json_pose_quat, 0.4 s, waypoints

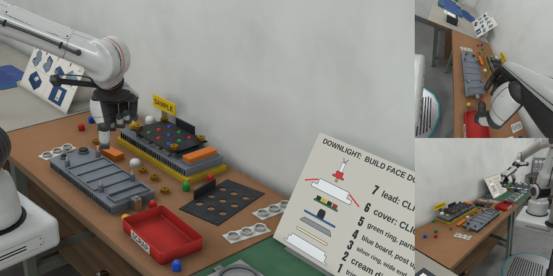R 342 -94 256, -1 0 -100, 65 76 -1, 22, tips 24 36 155, 24 96 156, 9 62 106, -14 57 94, -30 55 85. Base. Camera -459 -1275 909, 64 65 -41, 72 -69 1
{"arm": {"position": [0.342, -0.094, 0.256], "rotation": [0.006, -0.347, -0.938, 0.002], "gripper": 0.022, "thumb": [0.024, 0.036, 0.155], "index": [0.024, 0.096, 0.156], "middle": [0.009, 0.062, 0.106], "ring": [-0.014, 0.057, 0.094], "little": [-0.030, 0.055, 0.085]}, "base": [0.000, 0.000, 0.000]}

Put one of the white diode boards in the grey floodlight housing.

{"arm": {"position": [0.407, 0.045, 0.252], "rotation": [0.000, -0.177, -0.984, -0.008], "gripper": 0.021, "thumb": [0.023, 0.037, 0.155], "ring": [-0.014, 0.058, 0.094], "little": [-0.029, 0.055, 0.085]}}
